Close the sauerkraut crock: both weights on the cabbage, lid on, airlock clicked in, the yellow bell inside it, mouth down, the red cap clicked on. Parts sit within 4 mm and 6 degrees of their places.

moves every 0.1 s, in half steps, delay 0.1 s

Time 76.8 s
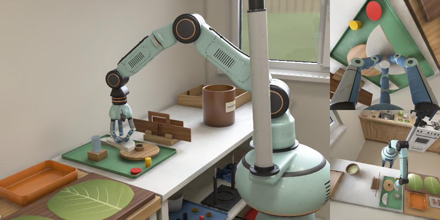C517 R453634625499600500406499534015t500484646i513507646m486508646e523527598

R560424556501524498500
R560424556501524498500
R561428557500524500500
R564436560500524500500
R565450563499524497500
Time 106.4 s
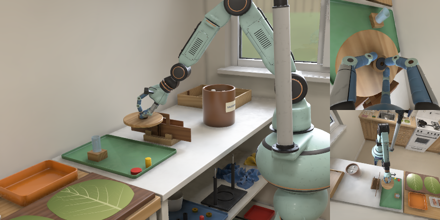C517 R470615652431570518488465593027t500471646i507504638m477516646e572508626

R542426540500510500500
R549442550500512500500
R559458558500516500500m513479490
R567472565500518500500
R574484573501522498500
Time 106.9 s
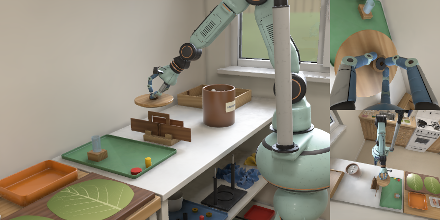C517 R483601664433570525499465594028t500471646i507504638m477516646e586502625

R577492576501524498500
R580496579503524499500
R582496580503526499500
R584496581501526498500
R583496578501526498500
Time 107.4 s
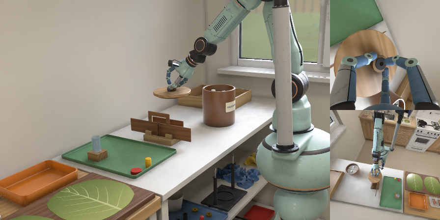C517 R506598686441570540520465591028t500471646i507504638m476515646e598499624

R582496580500528500500
R582498580500528500500
R583498583503528499500
R584498581503528499500
R583498578501526498500
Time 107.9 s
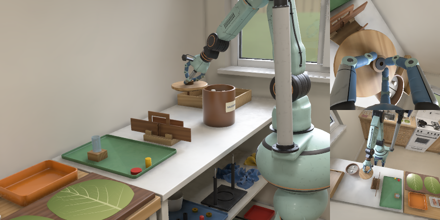C517 R527596707452570553542465584028t500471646i507504638m476515646e603498624

R581498577501526498500
R562500559501520498500
R542502540501516498500
R532502528501512498500
R531500525501510498500
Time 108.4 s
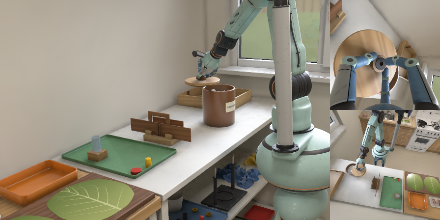C517 R542595721461570560554465576028t500471646i507504638m476515646e603498626

R530500527501510498500
R531500530501512498500t501516494m514479490
R536498534501514498500
R545496539499514497500e499504513
R546496546499516497500e499506513
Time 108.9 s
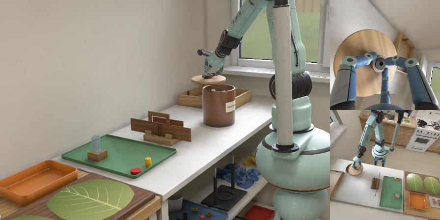C517 R550594728466569564561465571028t500470646i507504638m475515646e603498628

R558510549499518497500e497512523
R566496556503520499500e498508527
R558510555501518498500
R549518550501516498500
R538516534501512498500
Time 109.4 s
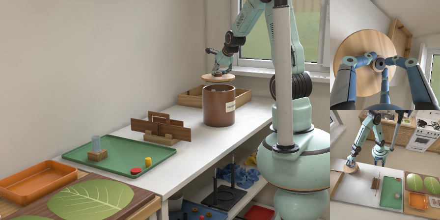C517 R565597744477570567571465561029t500470646i507504638m475514646e602500636

R525510519
R517508511501504498500
R513508510500504500500
R508508507498504499500
R505506504
